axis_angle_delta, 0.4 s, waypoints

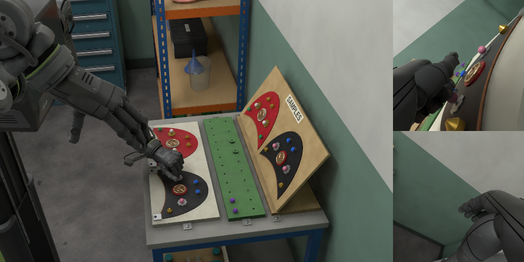R 359 -391 546, 0 0 -100, 100 0 0, 81, tips 13 -10 103, 18 89 104, 3 90 105, -11 90 102, -24 88 86. L 398 101 -2, 53 -21 -82, -62 56 -55, 0, tips 45 -84 66, 19 -40 48, 4 -38 45, -10 -35 39, -24 -36 37. Base. Camera 517 -871 923, -5 80 -60, 100 5 -2

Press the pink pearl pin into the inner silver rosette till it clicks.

right position: 0.3 0.1 0.0; rotation: -0.25 0.97 -0.05 0.2
left position: 0.7 0.7 -1.8; rotation: 0.88 0.42 0.20 0.6; gripper: 0.0; thumb: 0.0 0.0 0.0; index: 0.0 -0.1 -0.2; middle: 0.0 -0.1 -0.1; ring: 0.0 -0.1 0.0; little: 0.0 -0.1 0.0
base: 0.0 0.0 0.0
